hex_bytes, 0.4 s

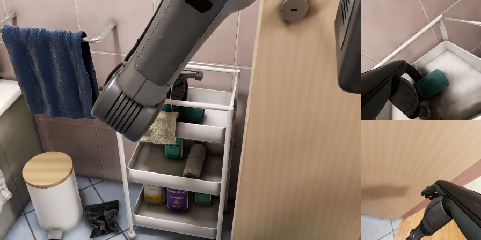R 867 456 664, 0 100 0, 28 0 96, 114, tips 18 -13 147, 25 124 148, 5 125 149, -15 125 145, -33 123 122. L -10 706 980, -2 100 -7, -21 -7 -98, 75, tips 18 -9 148, 28 -102 149, 7 -102 149, -12 -48 79, -26 -47 71. Camera 1254, 0 61 80, 100 0 0

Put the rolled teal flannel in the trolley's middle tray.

8008008008008008000008008008008008008008008008008008008008008008008008008008008008006E57FF7A580080084F80080085C800800800800800800800
